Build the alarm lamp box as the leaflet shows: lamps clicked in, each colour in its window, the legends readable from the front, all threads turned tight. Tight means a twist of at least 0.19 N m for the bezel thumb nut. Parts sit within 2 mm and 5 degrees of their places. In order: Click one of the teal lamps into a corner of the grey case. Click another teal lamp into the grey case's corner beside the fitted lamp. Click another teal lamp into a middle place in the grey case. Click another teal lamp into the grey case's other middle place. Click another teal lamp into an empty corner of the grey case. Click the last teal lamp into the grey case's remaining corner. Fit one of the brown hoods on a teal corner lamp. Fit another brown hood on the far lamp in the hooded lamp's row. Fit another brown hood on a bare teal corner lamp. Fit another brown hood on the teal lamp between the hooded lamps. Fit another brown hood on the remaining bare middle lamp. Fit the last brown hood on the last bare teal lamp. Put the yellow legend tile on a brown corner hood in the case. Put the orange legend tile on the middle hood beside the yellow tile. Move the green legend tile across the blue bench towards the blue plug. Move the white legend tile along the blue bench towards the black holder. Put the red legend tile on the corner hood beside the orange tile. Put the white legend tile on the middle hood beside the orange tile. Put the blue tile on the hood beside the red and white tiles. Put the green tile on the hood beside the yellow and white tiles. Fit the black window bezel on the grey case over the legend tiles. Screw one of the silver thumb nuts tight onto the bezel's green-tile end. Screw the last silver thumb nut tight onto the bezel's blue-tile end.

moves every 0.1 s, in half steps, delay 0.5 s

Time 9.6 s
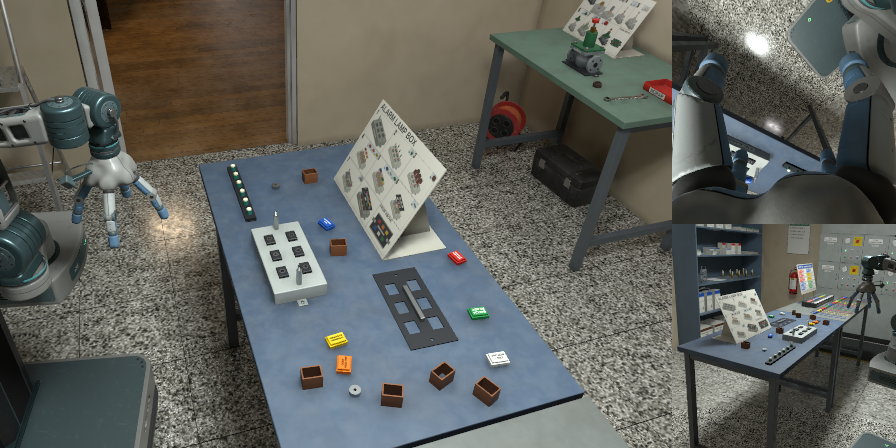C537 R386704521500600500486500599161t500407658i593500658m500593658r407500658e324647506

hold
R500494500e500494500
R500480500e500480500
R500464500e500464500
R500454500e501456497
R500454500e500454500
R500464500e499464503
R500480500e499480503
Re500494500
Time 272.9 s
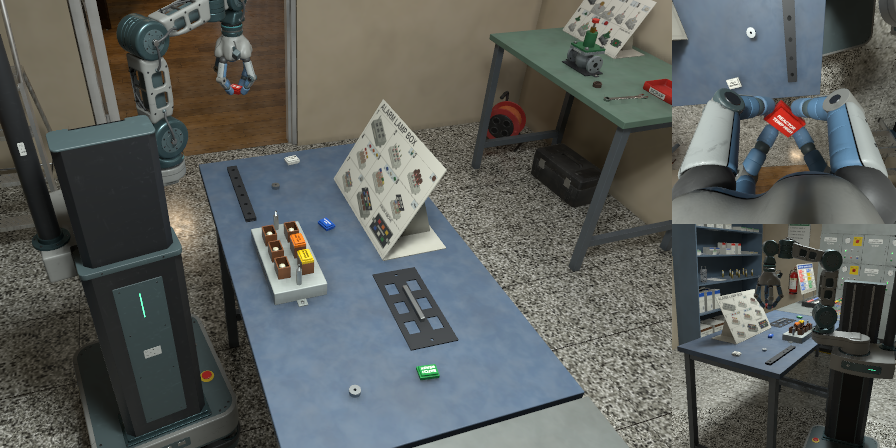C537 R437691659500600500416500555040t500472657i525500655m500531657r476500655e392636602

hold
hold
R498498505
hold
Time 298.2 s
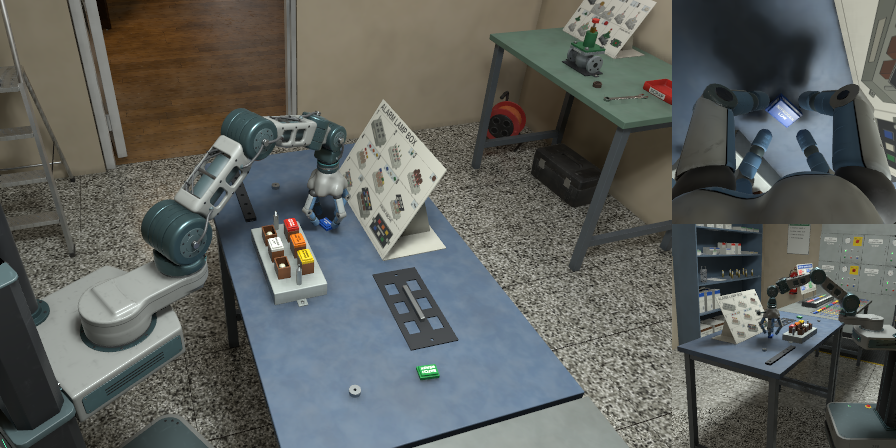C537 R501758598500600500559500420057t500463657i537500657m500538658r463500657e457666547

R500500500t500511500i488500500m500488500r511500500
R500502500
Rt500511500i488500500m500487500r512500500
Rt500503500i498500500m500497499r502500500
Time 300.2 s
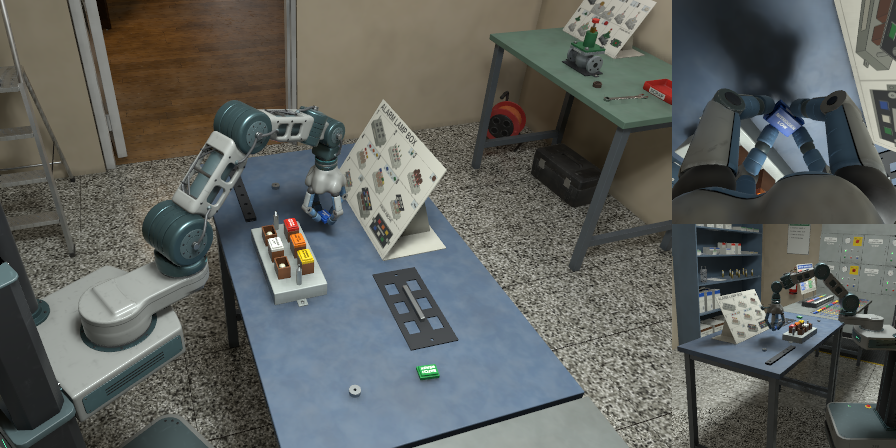C537 R499745587500600501555501416040t500471658i524500656m500530658r476500655e453653537

R407508459499520503500
R405526475498518501500
R420530490
R441526498
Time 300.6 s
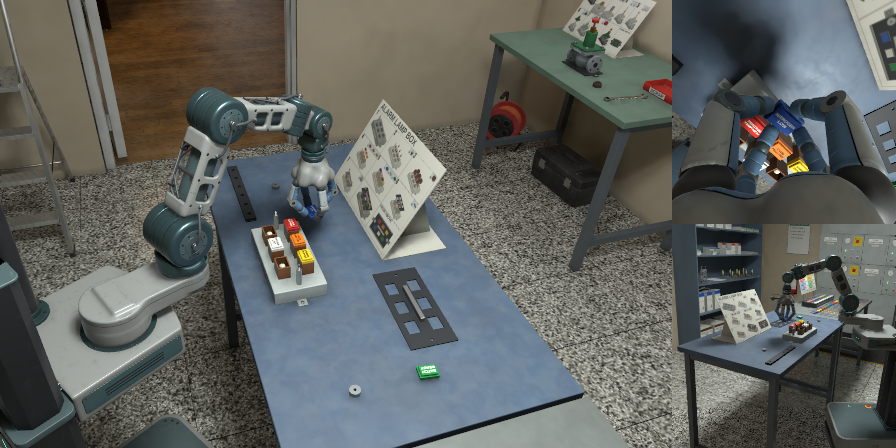C537 R488733573501600501543500410040t500471658i524500656m500530658r476500655e441642523

R462520500499500503500
R477514502
R489506501
Rr503500500
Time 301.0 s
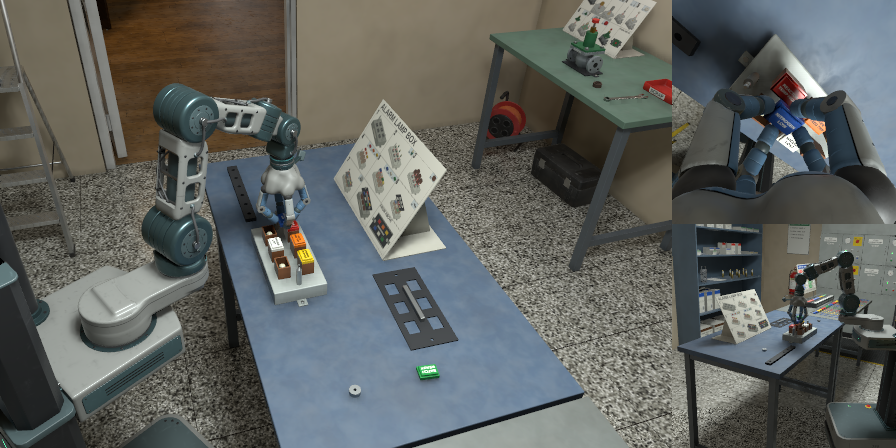C537 R469737567501600501532500405040t500471658i524500656m500530658r476500655e429637516

hold
hold
R499502503
R499506503
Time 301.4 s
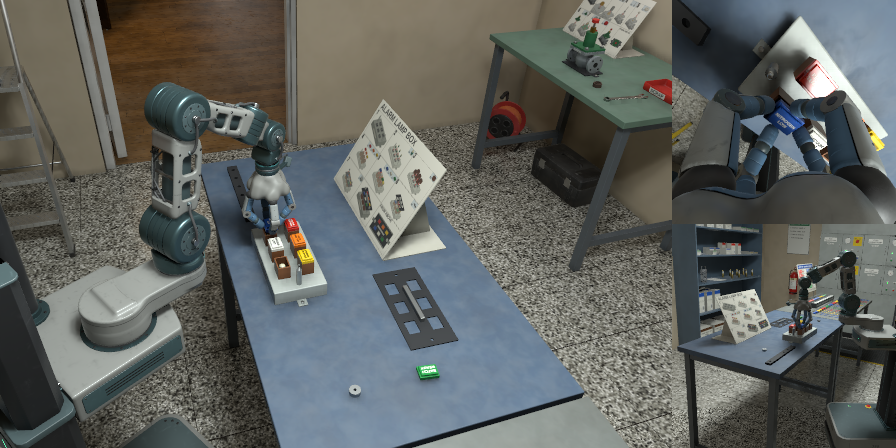C537 R463740567500600500532500405040t500471658i524500656m500530658r476500655e427637517

R499508503
R501508502
R500508500
R500510500
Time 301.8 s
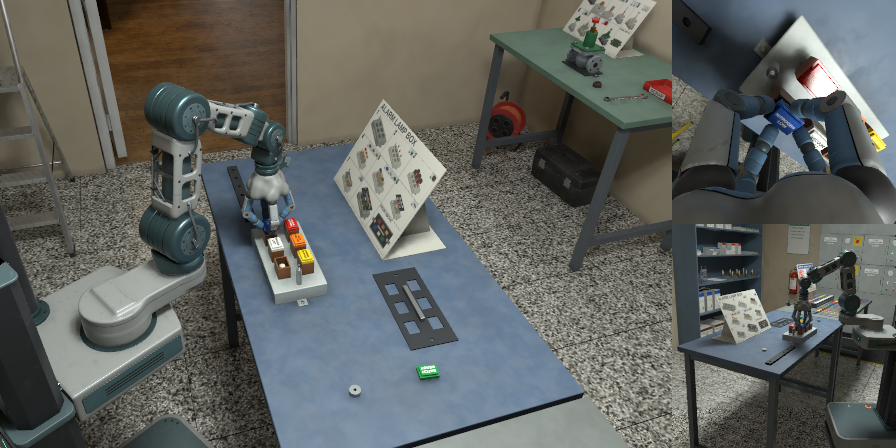C537 R463740567500600500532500405040t500471658i524500656m500530658r476500656e427637517

R500508500
R500508500
hold
Rt500507497i497500499m499490497
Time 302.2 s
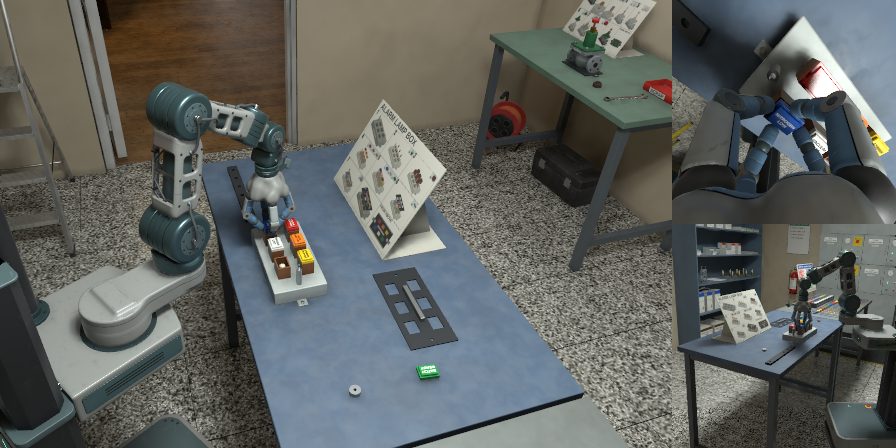C537 R463742567500600500532500405040t500471658i524500656m500530658r476500656e428637518

hold
hold
R500500500t500503499i498500499m500495498r502500499
Rt500500501i499500500m500500499r499500500
